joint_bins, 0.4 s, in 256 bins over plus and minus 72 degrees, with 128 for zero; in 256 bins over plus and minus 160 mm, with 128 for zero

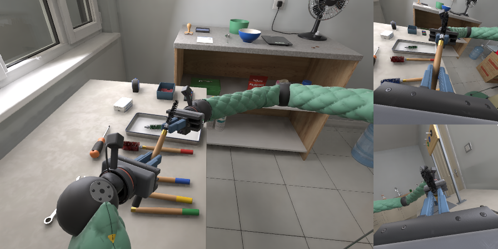R joints 56 53 -60 107 2 26 81, 804 -121 237, 29 92 27, 96 -26 -12, 11. L joints 69 33 -63 91 -54 60 -57, 821 -36 199, -17 -91 -37, -98 18 0, 16. Torso joints 505. Camera 680 308 577, 14 -79 -59, -98 -20 4

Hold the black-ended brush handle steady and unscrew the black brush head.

141 113 126 97 102 198 100 0 128 128 128 128 128 128 128 0 127
